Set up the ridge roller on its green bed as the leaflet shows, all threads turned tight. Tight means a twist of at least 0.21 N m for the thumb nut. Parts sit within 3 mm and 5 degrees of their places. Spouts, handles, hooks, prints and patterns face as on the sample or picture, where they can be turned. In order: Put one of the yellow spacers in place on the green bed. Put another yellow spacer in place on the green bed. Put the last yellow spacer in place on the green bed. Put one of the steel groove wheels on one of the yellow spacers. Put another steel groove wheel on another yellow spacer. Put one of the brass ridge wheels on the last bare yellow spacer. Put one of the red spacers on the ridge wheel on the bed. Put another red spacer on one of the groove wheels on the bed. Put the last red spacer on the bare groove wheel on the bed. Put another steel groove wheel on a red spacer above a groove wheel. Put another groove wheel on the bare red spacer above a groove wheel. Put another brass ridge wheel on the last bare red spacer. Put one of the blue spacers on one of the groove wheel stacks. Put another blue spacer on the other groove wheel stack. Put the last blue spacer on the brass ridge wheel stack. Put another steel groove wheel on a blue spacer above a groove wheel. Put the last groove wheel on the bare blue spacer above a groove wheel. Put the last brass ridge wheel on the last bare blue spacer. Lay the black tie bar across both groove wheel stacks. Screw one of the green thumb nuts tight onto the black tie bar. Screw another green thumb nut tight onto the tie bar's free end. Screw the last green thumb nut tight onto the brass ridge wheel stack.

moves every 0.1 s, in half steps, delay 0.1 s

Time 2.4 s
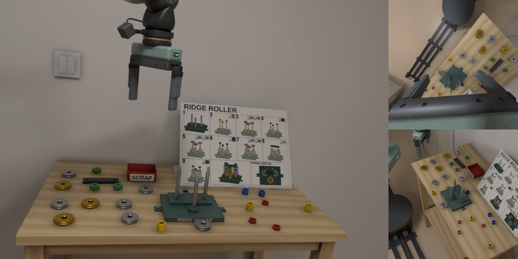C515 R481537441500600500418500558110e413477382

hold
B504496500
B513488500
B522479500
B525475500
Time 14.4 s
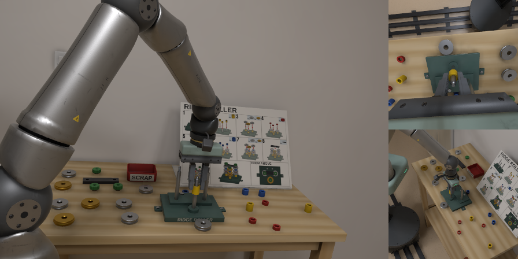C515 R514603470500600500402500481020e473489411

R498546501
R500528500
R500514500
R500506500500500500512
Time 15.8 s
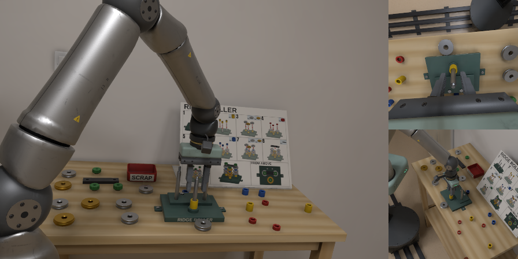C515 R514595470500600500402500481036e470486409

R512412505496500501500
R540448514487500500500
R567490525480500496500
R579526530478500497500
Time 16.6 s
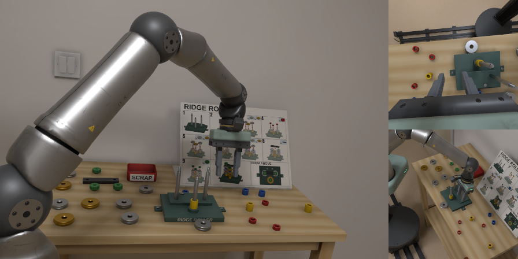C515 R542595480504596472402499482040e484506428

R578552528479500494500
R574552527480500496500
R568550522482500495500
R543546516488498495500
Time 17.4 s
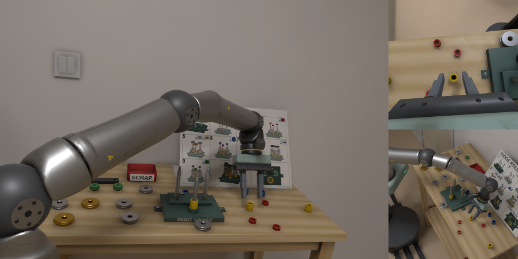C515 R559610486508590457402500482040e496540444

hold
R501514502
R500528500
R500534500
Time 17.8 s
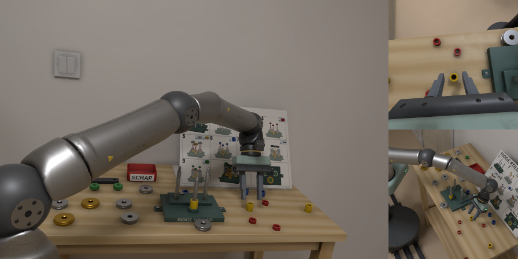C515 R559614486508590457402500481040e496541444

R500530500
R500522500
R498512501
R500506500
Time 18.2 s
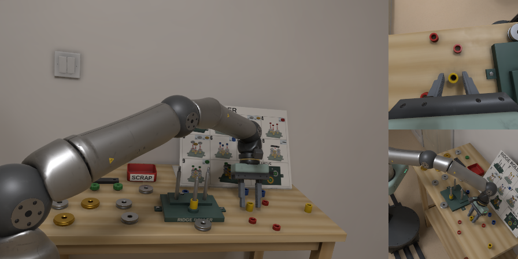C515 R558618486508590457402500482040e496543445

hold
R500500500
R500500500500500500470
hold
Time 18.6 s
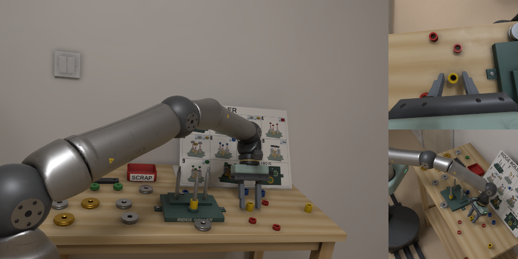C515 R558618486508590457402500482023e496544445

R500500500
hold
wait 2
R498476501
R494450500
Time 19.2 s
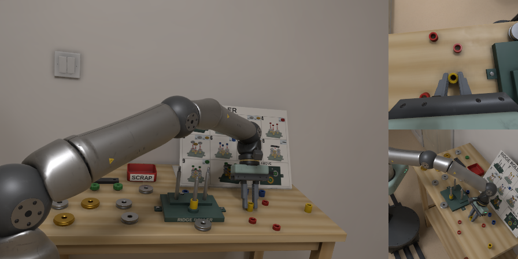C515 R558616486508590457402500481021e496543445

R476428497
R457422497
R438422497
R427432494
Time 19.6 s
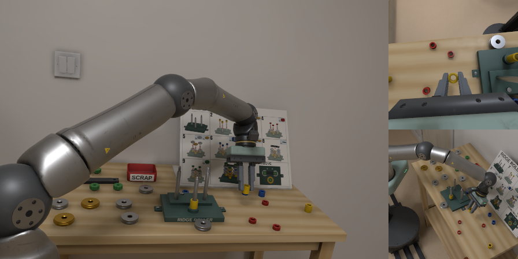C515 R550600486509590457402501481021e490526442

R420438494
R420442494
R420444494
R424450493
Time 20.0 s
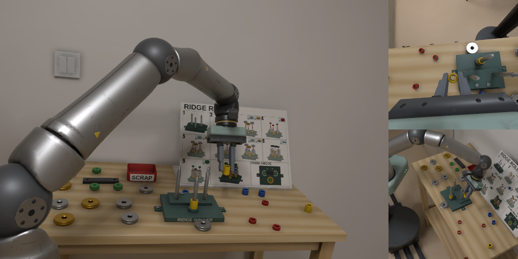C515 R529585484509590457402501481021e479509436

R442474495
R464496499
R485504500
R496500499
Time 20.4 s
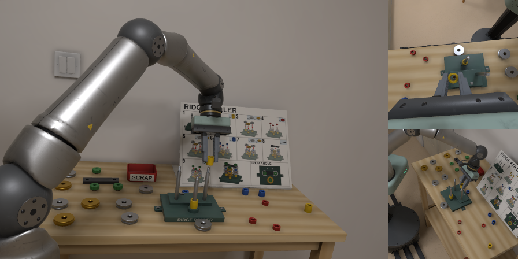C515 R523583483508590457402500481021e474504434

hold
hold
R502512499
R502522499
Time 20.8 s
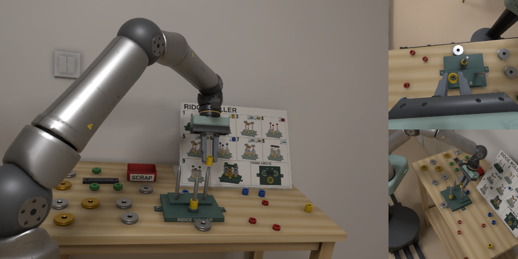C515 R523584483508590457402500481021e474504434

R501528502
R500530500
R500538500
R500546500
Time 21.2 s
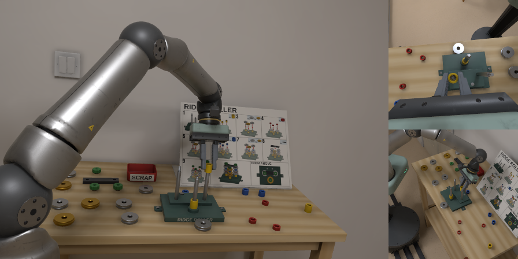C515 R523593483508590457402500482021e475506436

R500556500
R500564500
R500564500
R500558500
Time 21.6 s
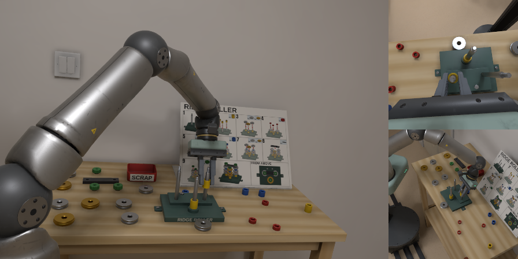C515 R523606483508590457402500482021e477511439

R500542500
R500526500
R500512500
R500504500500500500511
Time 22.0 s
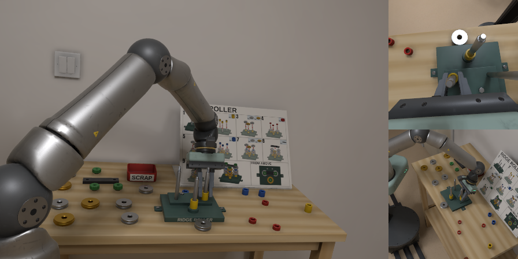C515 R523612483508590457402500481021e478514441

hold
hold
hold
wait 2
R500476500
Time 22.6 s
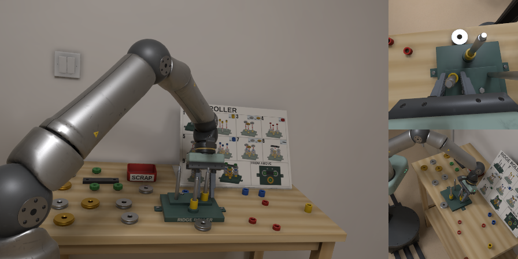C515 R523612483508590457402500482032e478514441

R500448500
R500422500
R503406501501500502508
R507400502503502501500
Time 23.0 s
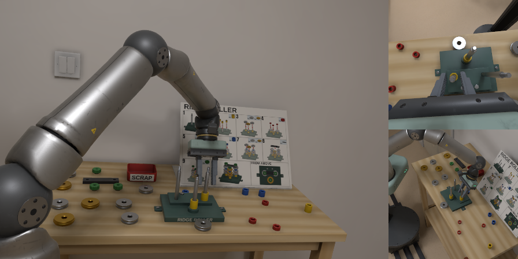C515 R523595483508590457402500481040e475508437

R517408501506504500500
R542438506513512502500
R564472509522520503500
R575500510526522502500
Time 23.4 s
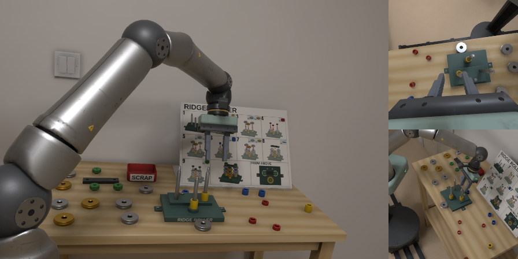C515 R532581485503594467400500490040e479506432

R575514510528522502500
R575522512527522500500
R577524511527522498500
R575520510528522497500
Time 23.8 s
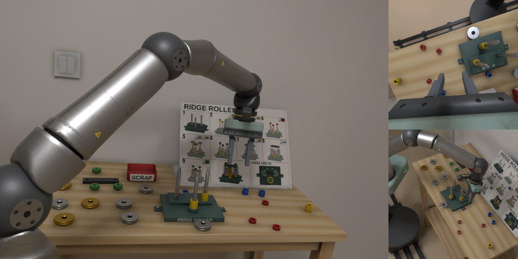C515 R548585487499599487400500508040e489511429

R575520510528522495500
R575520510525522494500
R575522512527522493500
R575522510527522491500
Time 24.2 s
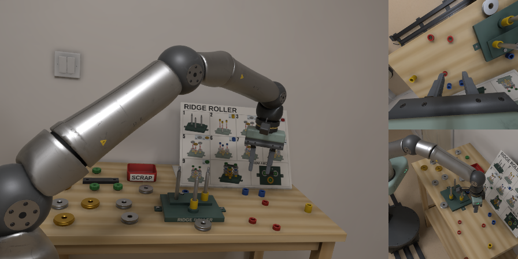C515 R565590490502600508403500525040e498516426

R575520510527522491500
R575522512526520490500
R577520511526522490500
R575520512525522488500
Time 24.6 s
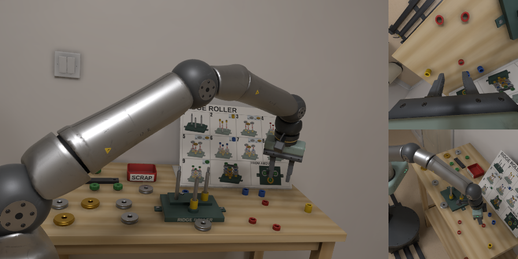C515 R582594492511596526409500541040e505523423

R575522512523522486500
R575520510523522486500
R575524510524522484500
R573532510522522484500
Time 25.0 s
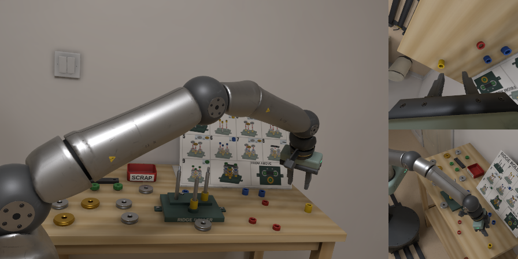C515 R599599495527588540417500556040e510530421

R562540512519518486500
R538544507512510490500
R511538501
R500522500
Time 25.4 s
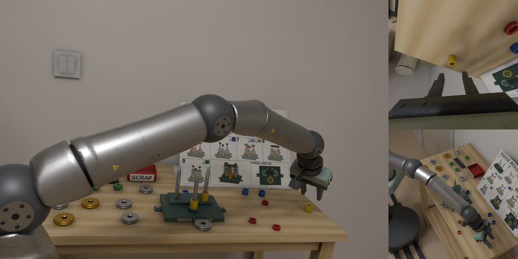C515 R608608496536582545422500563040e514538421

hold
hold
hold
R501522502
R501540502500502500500
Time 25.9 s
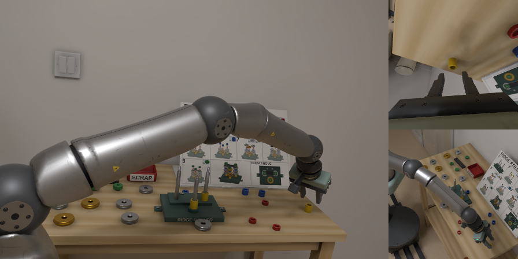C515 R608609496536582545422500563040e514539421

R500540500
R498526501
R500514500
hold
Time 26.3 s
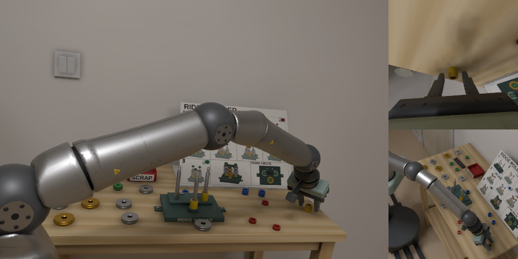C515 R608617496536582544423500563040e515542422

hold
R500500500500500500470
R500500500
hold
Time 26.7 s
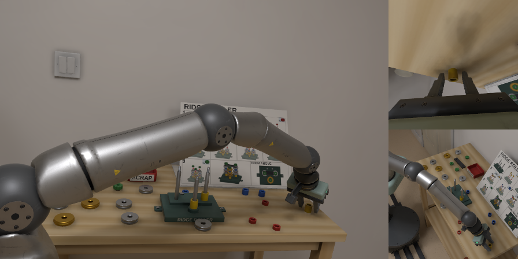C515 R608617496536582545423500563020e515542422

hold
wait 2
R496474499
R485446499
R456432493
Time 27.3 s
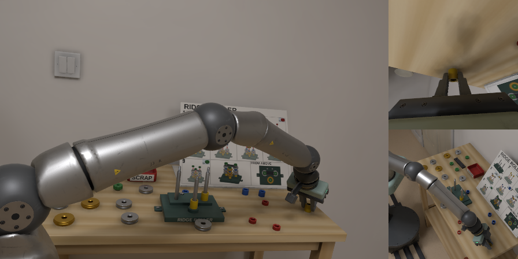C515 R607613496537582545423500563020e513537421

R429436489
R410444489
R401460487
R398468489
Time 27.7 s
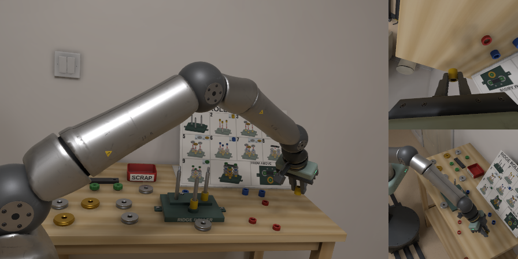C515 R591600494537581545423500564020e501513417

R397470487
R397472487
R395472487
R395472485
